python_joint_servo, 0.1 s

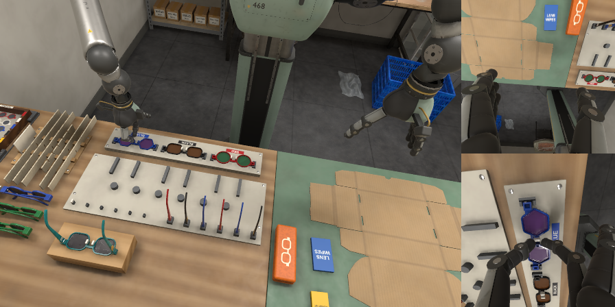R joints 79 76 -107 112 -65 -12 -56, 385 -415 42, -1 0 -100, -100 1 1, 8, tips 0 -13 144, 23 97 134, 0 13 146, -23 99 133. L joints 137 46 -131 113 -75 27 -122, 487 289 326, 0 0 -100, 0 -100 0, 126, tips 0 76 145, 23 -74 147, 0 -74 147, -23 -74 147. Torso joints 780. Base. Camera 991 -35 815, -61 -4 -79, -16 98 8
right.servo_j([1.378, 1.329, -1.868, 1.956, -1.133, -0.216, -0.975])
right.gripper.move(0.008)
right.move_thumb(0.000, -0.013, 0.144)
right.move_index(0.023, 0.097, 0.134)
right.move_middle(0.000, 0.013, 0.146)
right.move_ring(-0.023, 0.099, 0.133)
left.servo_j([2.398, 0.805, -2.287, 1.964, -1.303, 0.471, -2.121])
left.gripper.move(0.126)
left.move_thumb(0.000, 0.076, 0.145)
left.move_index(0.023, -0.074, 0.147)
left.move_middle(0.000, -0.074, 0.147)
left.move_ring(-0.023, -0.074, 0.147)
torso.move(0.780)
base.move(0.000, 0.000, 0.000)

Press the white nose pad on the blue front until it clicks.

right.servo_j([1.455, 1.340, -1.903, 1.974, -1.166, -0.191, -0.962])
right.gripper.move(0.022)
right.move_thumb(0.000, -0.022, 0.145)
right.move_index(0.023, 0.103, 0.129)
right.move_middle(0.000, 0.018, 0.147)
right.move_ring(-0.023, 0.102, 0.130)
left.servo_j([2.397, 0.808, -2.287, 1.970, -1.301, 0.467, -2.118])
torso.move(0.781)
